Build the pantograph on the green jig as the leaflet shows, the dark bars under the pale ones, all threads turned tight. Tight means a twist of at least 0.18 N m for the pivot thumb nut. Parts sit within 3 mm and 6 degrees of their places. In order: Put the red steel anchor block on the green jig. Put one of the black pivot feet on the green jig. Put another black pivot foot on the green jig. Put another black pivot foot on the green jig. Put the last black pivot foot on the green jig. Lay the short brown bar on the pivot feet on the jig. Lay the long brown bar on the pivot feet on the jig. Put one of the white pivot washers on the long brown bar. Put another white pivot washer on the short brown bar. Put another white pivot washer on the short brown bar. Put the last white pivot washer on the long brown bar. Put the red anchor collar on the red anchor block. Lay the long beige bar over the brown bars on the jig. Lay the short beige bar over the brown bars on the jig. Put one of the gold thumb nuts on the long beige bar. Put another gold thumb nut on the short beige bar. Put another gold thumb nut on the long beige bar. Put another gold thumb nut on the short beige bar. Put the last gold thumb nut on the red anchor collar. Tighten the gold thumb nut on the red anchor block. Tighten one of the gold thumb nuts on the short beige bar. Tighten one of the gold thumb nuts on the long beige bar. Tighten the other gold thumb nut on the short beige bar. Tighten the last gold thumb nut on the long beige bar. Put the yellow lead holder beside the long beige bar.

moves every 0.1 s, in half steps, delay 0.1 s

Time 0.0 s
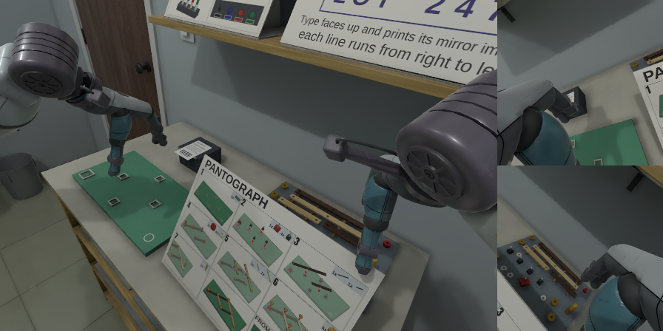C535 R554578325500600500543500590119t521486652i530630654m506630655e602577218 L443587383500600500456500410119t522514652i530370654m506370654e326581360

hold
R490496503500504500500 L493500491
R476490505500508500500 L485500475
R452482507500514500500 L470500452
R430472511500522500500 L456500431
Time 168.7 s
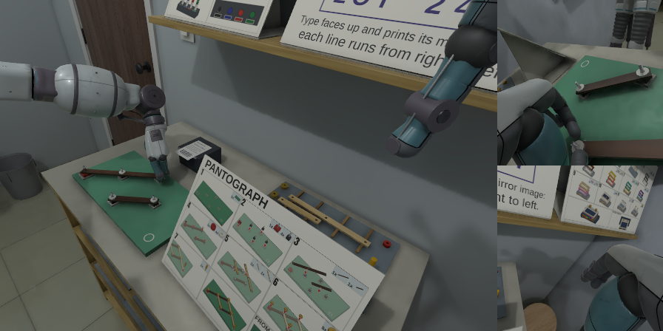C535 R549521296500600500600500507119t521486652i530630654m506630655e565496192 L434643433502600498456503590011t524465634i526421635m509446586e345553396

Lm500500504
L500496500
L500482500
L504466499
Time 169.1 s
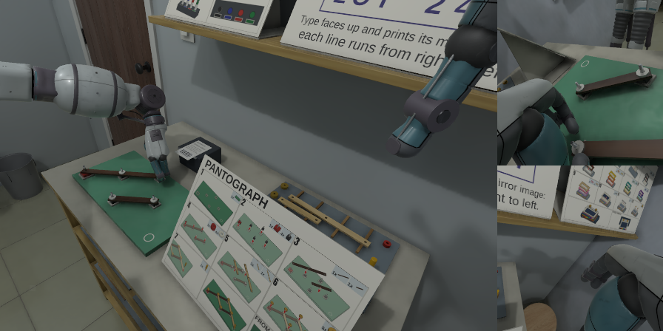C535 R549521296500600500600500507119t521486652i530630654m506630655e565496192 L434643433502600498456503590018t524469634i525415635m509446592e345553396

L517454494498498500500
L538452485498496500500
L569460472500490500500
L596472461500486500500e530494516
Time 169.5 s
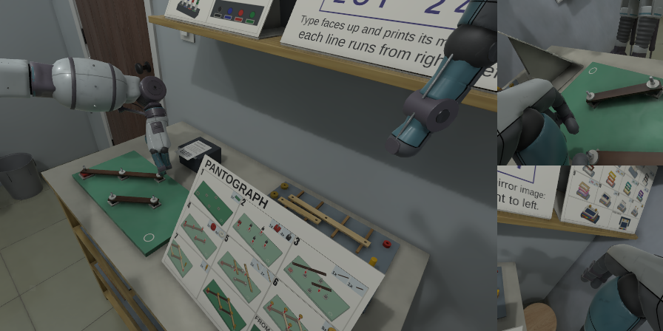C535 R549521296500600500600500507119t521486652i530630654m506630655e565496192 L438635432502600497455504589018t524469634i525415635m509446592e344552395

L612482454500484500500e544494521
L618490452500484500500
L620500452500484500500
L621504454500484498500
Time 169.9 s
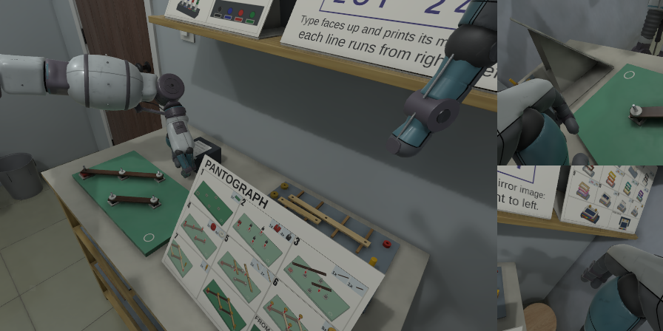C535 R549521296500600499600500507119t521486652i530630654m506630655e565496192 L459630423501600497445503584018t524469634i525415635m509446592e353551399

L621506454501482498500e565502522
L621508456501482498500e573500522
L621506456501482498500e574502520
L621508456500482498500e580502518
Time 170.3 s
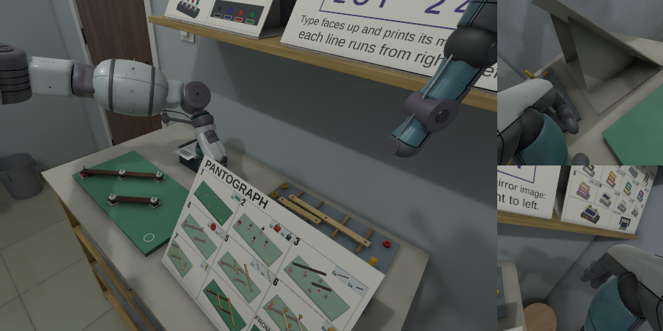C535 R549521296500600499600500507119t521486652i530630654m506630655e565496192 L484631414501600498436502576018t524469634i525415635m509446592e367552404

L624508457501482498500
L624508459501482498500
L622508460501482498500
L622508461501482498500e598500506
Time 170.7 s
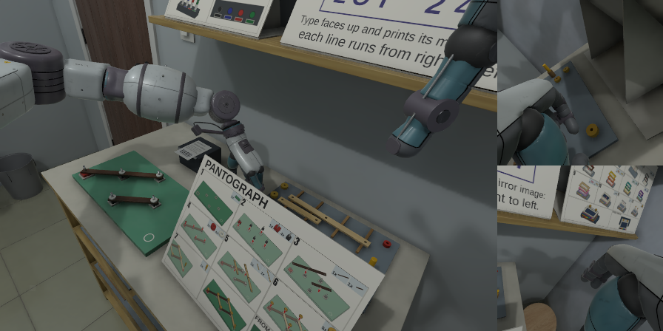C535 R549521296500600499600500507119t521486652i530630654m506630655e565496192 L509632405501600498427502568018t524469634i525415635m509446592e385553408

L624508461501482498500e599496502
L624508461501482498500e600496497
L624512461501482498500e605500492
L624510461501482498500e608498487
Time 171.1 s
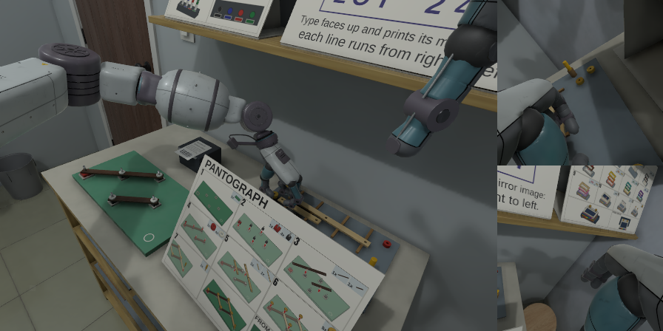C535 R549521296500600499600500507119t521486652i530630654m506630655e565496192 L531634398501600498419502559018t524469634i525415635m509446592e406553408

L625510463501484498500e609498481
L623510463501484498500e612500476
L625508463501484498500e614500470
L623510463502484500500e610498462
